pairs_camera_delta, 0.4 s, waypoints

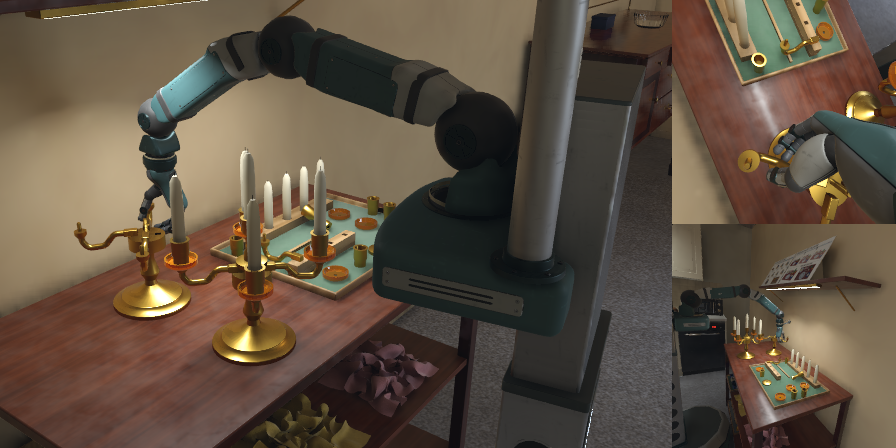R -386 -5 1502, -64 63 43, 74 66 14, 19, tips 16 30 125, 24 65 125, 7 64 126. Base. Camera 1503, 2 -92 -40

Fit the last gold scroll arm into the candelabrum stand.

position x=+5 y=-6 z=-4 rotation rx=+0.0 ry=+0.0 rz=-0.1 grip=+1 thumb thumb_x=+0 thumb_y=-1 thumb_z=+0 index index_x=+0 index_y=+0 index_z=+0 middle middle_x=+0 middle_y=+0 middle_z=-1 | base forward=+0 left=+0 turn_left=+0.0
